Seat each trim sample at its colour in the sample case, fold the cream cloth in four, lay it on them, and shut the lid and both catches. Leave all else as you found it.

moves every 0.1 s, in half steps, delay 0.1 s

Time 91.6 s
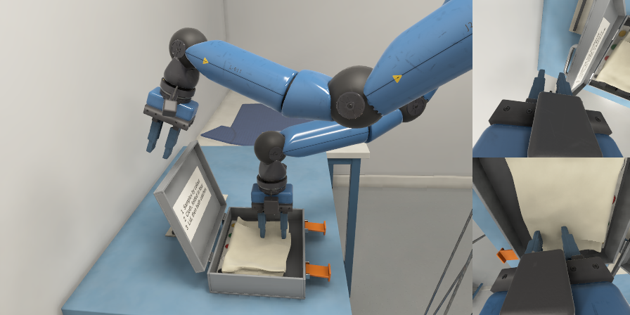C524 R515637436500600500401500516040e592562452 L454576432460591506590541485027e546541391

R503504499501500498490
R501504498500500500490
hold
R502504501500500500490
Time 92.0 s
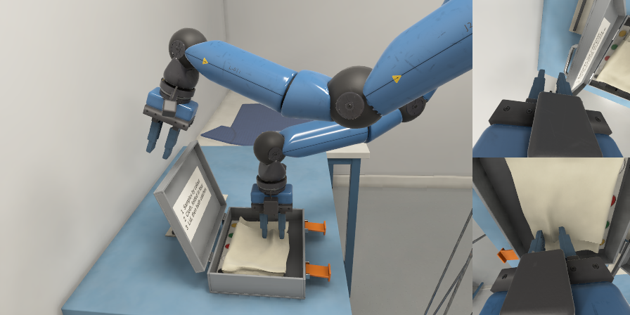C524 R515637436500600500401500516031e592562452 L454576432460591506590541485027e546541392

R501504503500500500490
R501504503500500500490
R501504503500500500490
R500502500500500500494
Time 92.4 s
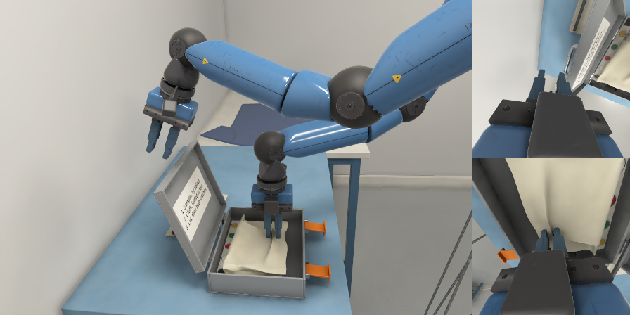C524 R515637436500600500401500515012e592562452 L454576432460591506590541485027e546541391

R500500500500500500494
R502498501
R501498503 L500500500
hold
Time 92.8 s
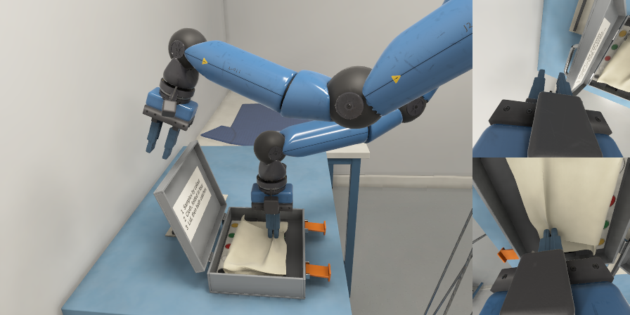C524 R515637436500600500401500515003e592562452 L454576432460591506590541485027e546541392

R500498500
hold
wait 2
R501496503
R501494503
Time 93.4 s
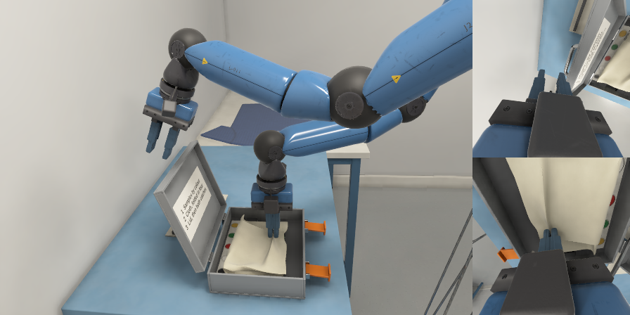C524 R515637437500600500401500515003e592562452 L454576432460591506590541485027e546541392

R502490505
R503486508
R503488508
R502492505
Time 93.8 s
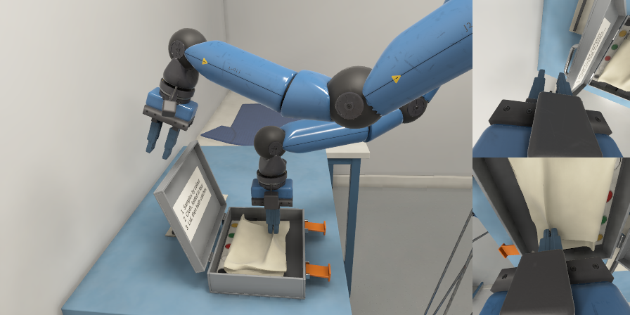C524 R515634438500600500401500516003e593563453 L454576432460591506590541485027e546541391

R501496503
hold
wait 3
R501500503
R501500507
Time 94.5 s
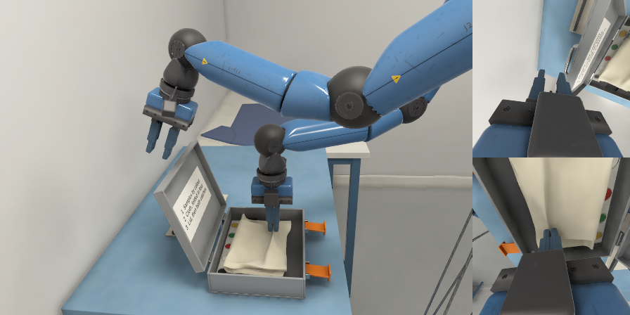C524 R515634438500600500401500515003e593563453 L454576432460591506590541485027e546541391

R503498513
R505498518
R505502522
R504504524
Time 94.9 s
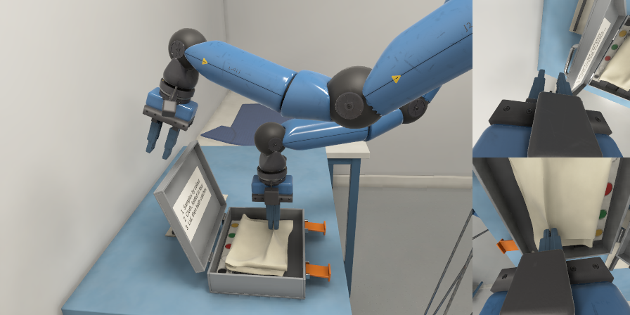C524 R516634442500600500401500516003e594564455 L454576432460591506590541485027e546541391

R504506520
R504508515
R502508510
R501504507
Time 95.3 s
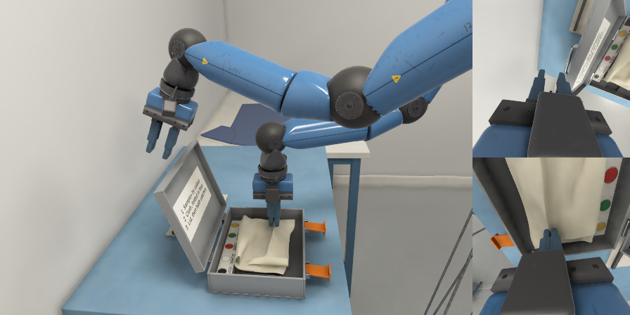C524 R517635446500600500401500516003e595564456 L454576432460591506590541485027e546541391

hold
R502500501
hold
hold
hold
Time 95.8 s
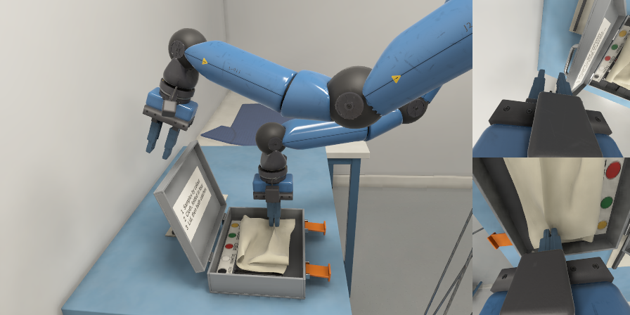C524 R517636446500600500401500515003e595564456 L454576432460591506590541485027e546541391

R499500497
R495500496
R493500492
R493500488
R491500487
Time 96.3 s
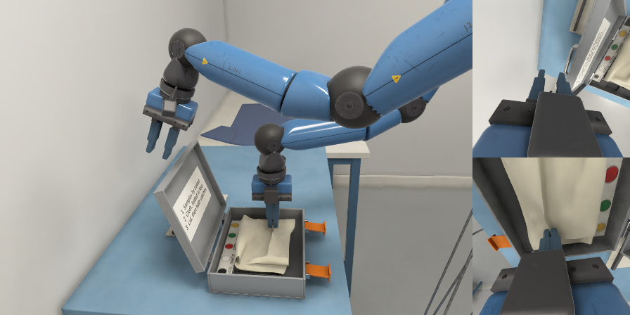C524 R516636444500600500401500515003e594563455 L454576432460591506590541485027e546541392

R489500486
R492498489
R495500493
R497500496
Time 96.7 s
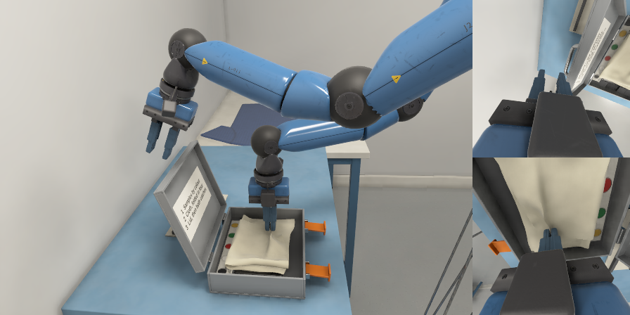C524 R514636442500600500401500516003e591562454 L454576432460591506590541485027e546541392

hold
hold
R503500504
R505500507
R508500511
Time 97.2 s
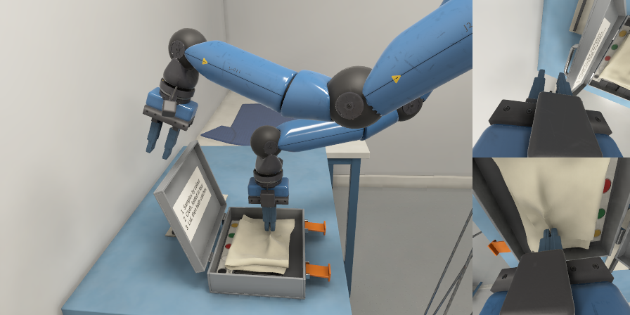C524 R514636443500600500401500515003e592562455 L454576432460591506590541485027e546541392

R508502515
R509502513
R506500510500500500523
hold
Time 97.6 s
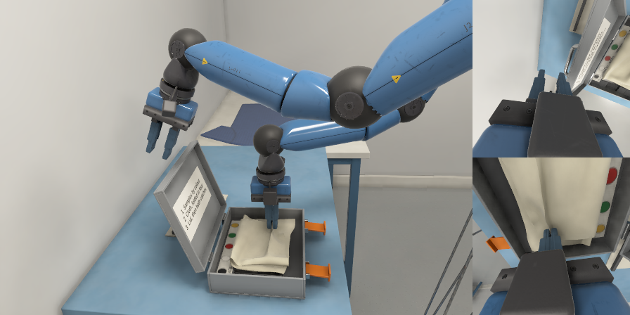C524 R516636445500600500401500516003e594563456 L454576432460591506590541485027e546541391

R502498501
hold
hold
hold
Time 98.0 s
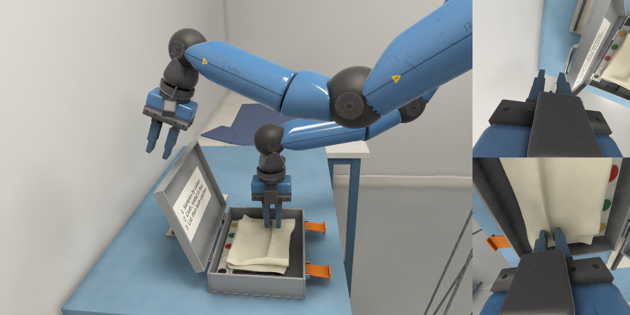C524 R516636446500600500401500515026e594563456 L454576432460591506590541485027e546541391

R500496500
R502486501501500503500
R504470500501500507500
R509452500501500512500
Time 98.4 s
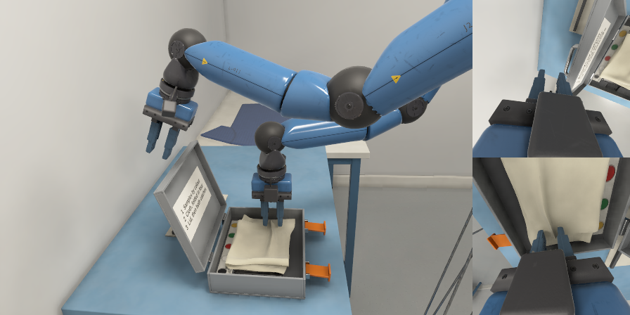C524 R516633446497600501401497515026e596565456 L454576432460591506590541485027e546541391

R511438501501500516519
R519440503504500520500
R530452506506502525500
R547474510505502536500
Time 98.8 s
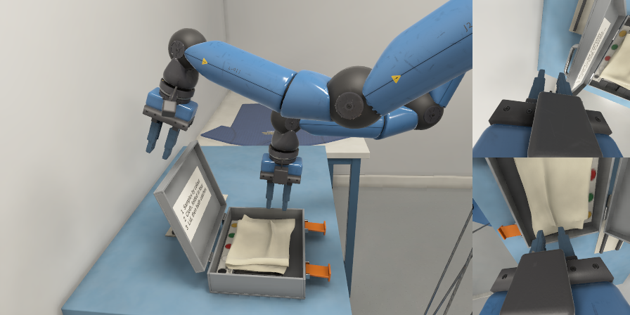C524 R520621446482598503403482516043e609570457 L454576432460591506590541485027e546541391

R563494513507500544500
R575504515509500549500
R579506516508500551500
R581508517508500551500
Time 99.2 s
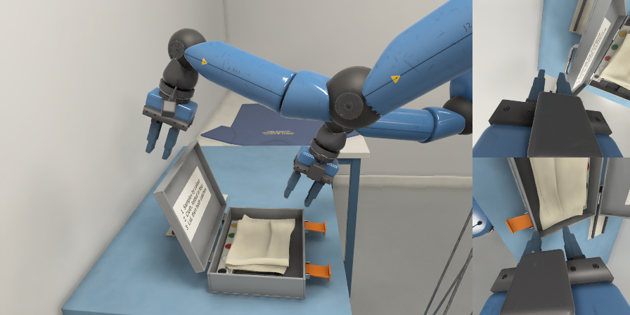C524 R535620449449586508415449514045e643575463 L454576432460591506590541485027e546541391

R579508516508500551500
R570506512507500546500
R558504509507498537500
R539502506503498526500
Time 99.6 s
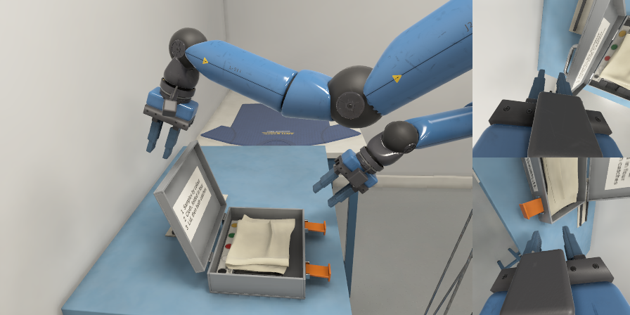C524 R551621452424564513437423510045e668570473 L454576432460591506590541485027e546541391

R525502503501500516500
R511502501501500507500
hold
R500500500
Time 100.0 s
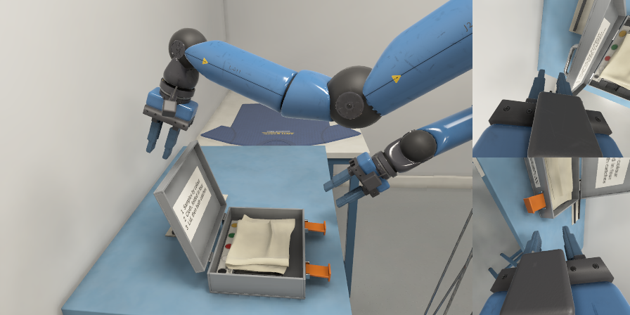C524 R554622453420558513442419510045e672568476 L454576432460591506590541485027e546541392

hold
L500500500
L497508501
L492516503
L483532503
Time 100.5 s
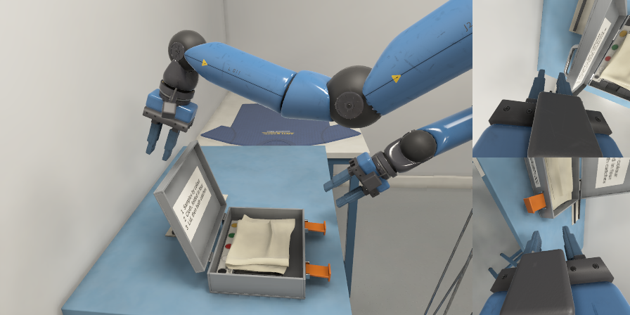C524 R554622453420558513442419510045e672568476 L453578432460591506590541485027e546540392

L479544503
L486546502501500498500
L500538500501500494500
L524522496499500488500
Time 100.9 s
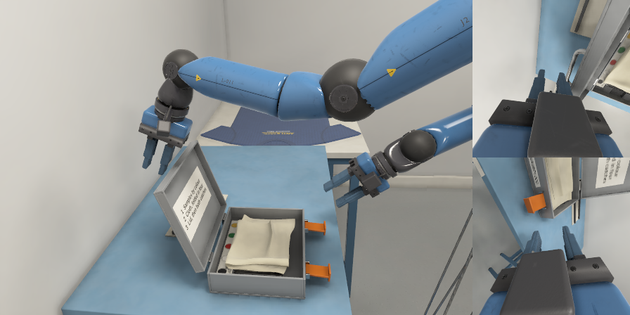C524 R554622453420559513442419510045e672568476 L450587432462592506591539485027e544537392

L546508493497500483500
L558500491497500479500
L563504491496500476500
L563510491496500476500
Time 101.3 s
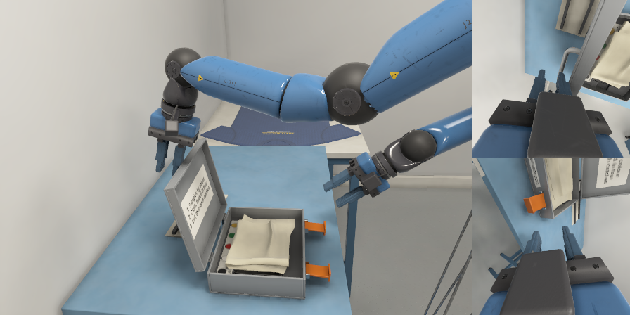C524 R554622453420558513442419509045e672568476 L461586431475597505596525485025e545540391

L558514491496500476500
L548520493496500480500
L536528495495500487500
L526538497497500492500
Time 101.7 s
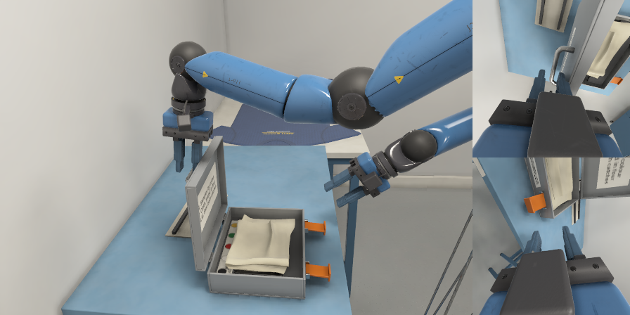C524 R554622453420558513442419509045e672568476 L471586429489599502598512485026e547541391

L521548497
L524554496501500503500
L521528499502500510500
L533508496502500514500
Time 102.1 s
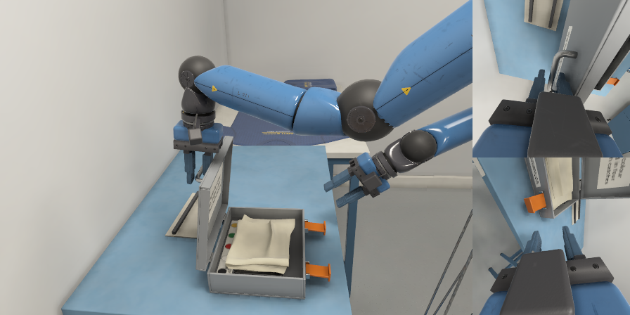C524 R553622453420559513442419510045e672568476 L476594429488599502598512484027e552548389

L548500493504500520500
L561500490505500527500
L566504488505500531500
L569514487504500533500
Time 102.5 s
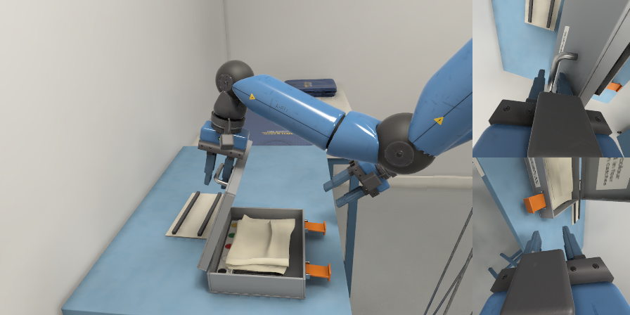C524 R554622453420558513442419510045e672568476 L488595427469595505594531485027e570563383

L570522490506500534500
L570530490506500534500
L570538490505500536500
L565546490506500534500
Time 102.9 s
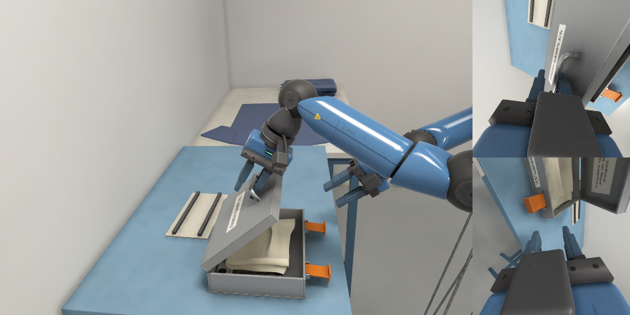C524 R554622453420559513442419510045e672568476 L503601424446583509582555487027e595573370

L558550491506500534500
L546548492505500531500
L538546494505500527500
L529540496503500521500
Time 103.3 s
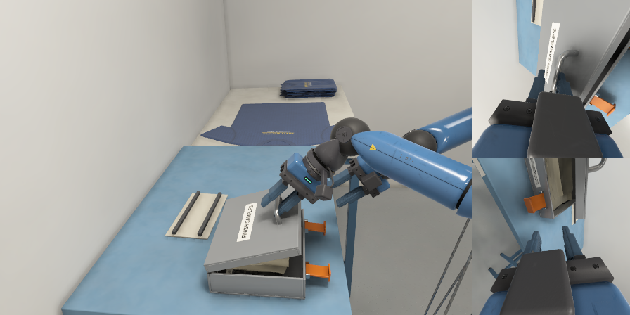C524 R554622453420558513442419509045e672568476 L514612422428568511567573489027e610575357

L521534497503500517500
L514524498504500515500
L510516498503500513500
L507510499
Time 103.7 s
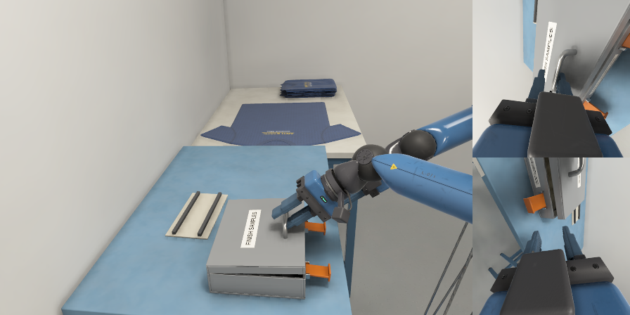C524 R554622453420559513442419510045e672568476 L518617422420559513558581491027e614575352

L504508500
L502504501
L500504500
L500504500
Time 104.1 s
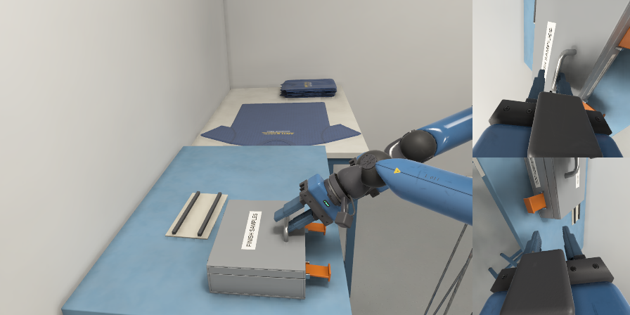C524 R554622453420558513442419509045e672568476 L518619422420558513558581491027e614575352

L501506498
hold
L503504499
hold
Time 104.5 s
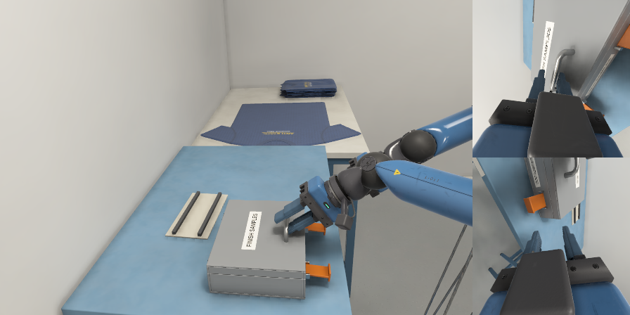C524 R554622453420558513442419510045e672568476 L518620422420558513558581491027e614575352

hold
hold
L510492498
L520486496500500500519
L532484489
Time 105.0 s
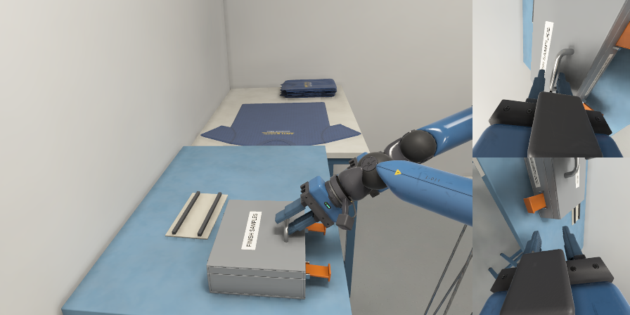C524 R554622453420559513442419510045e672568476 L520619421420559513558581491027e615575350

L542486483
R498502490 L550502467
R493504479 L553518450
R486510464 L555526442
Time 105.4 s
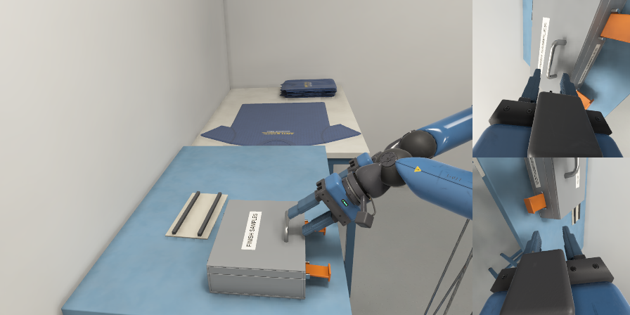C524 R553622451420558513442419510045e670569477 L530618416420559513558581491046e621573340

R483520454 L553530441
R482532455 L548538448
R487542467 L539544457
R491548482 L523552476
